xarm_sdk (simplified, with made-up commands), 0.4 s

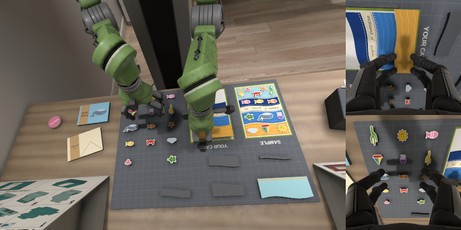R 422 -45 883, 0 0 -100, 0 100 0, 78, tips 18 -47 146, 18 47 147, -18 47 147, -18 -47 147. L 489 131 840, 0 0 -100, 100 -1 0, 28, tips 19 22 146, 18 -22 146, -18 -22 146, -18 25 146. Base. Camera 730 114 1415, -47 -11 -88, 3 99 -15
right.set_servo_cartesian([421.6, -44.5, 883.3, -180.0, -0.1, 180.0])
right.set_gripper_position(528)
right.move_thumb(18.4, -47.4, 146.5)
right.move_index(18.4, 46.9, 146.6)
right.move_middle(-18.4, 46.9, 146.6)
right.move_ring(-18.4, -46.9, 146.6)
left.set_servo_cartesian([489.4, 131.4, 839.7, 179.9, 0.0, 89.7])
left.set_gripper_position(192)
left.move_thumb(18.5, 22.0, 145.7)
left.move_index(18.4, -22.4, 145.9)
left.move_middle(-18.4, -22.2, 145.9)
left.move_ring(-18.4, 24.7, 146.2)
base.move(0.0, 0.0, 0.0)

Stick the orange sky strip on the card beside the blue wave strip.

right.set_servo_cartesian([421.3, -44.4, 883.5, -179.9, -0.1, 180.0])
right.set_gripper_position(531)
right.move_thumb(18.4, -48.2, 146.7)
right.move_index(18.4, 47.2, 146.2)
right.move_middle(-18.4, 47.2, 146.2)
right.move_ring(-18.4, -47.2, 146.2)
left.set_servo_cartesian([490.0, 131.4, 822.0, 179.9, 0.0, 89.6])
left.set_gripper_position(93)
left.move_thumb(18.5, 17.5, 144.3)
left.move_index(18.4, -13.5, 143.3)
left.move_middle(-18.4, -13.7, 143.2)
left.move_ring(-18.4, 13.7, 143.2)
base.move(0.1, 0.0, 0.0)
